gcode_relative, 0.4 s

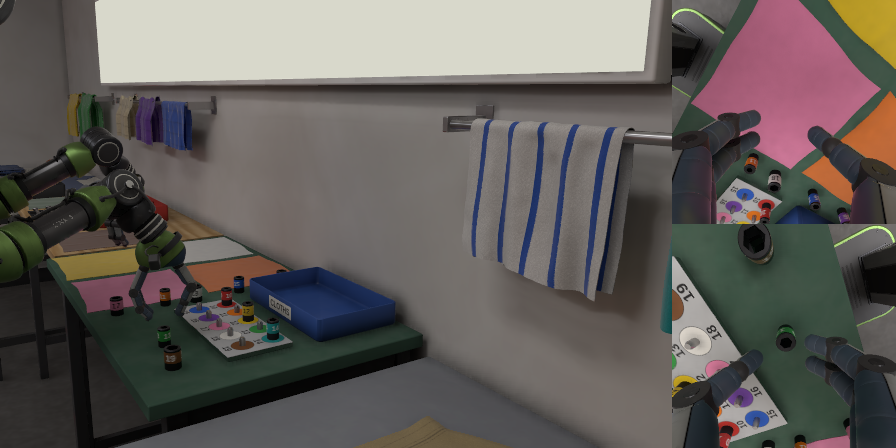R 374 -114 74, 0 0 -100, -94 34 0, 40, tips 0 -29 146, 12 28 146, -12 28 147. L 416 268 134, 0 0 -100, 85 53 0, 45, tips 0 32 145, 12 -30 147, -12 -30 147. Base. Camera 41 -1241 487, 53 82 -21, 84 -54 0

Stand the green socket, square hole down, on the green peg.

T1 G91 G1 X0.0 Y-0.6 Z-16.7 A0.0 B0.0 C0.5 S29.4
T1 M100 (thumb) 0.0 3.5 -0.6
T1 M100 (index) 0.0 -2.5 0.0
T1 M100 (middle) 0.0 -3.0 0.0
T2 G91 G1 X0.0 Y0.0 Z0.0 A0.0 B0.0 C0.0 S45.3
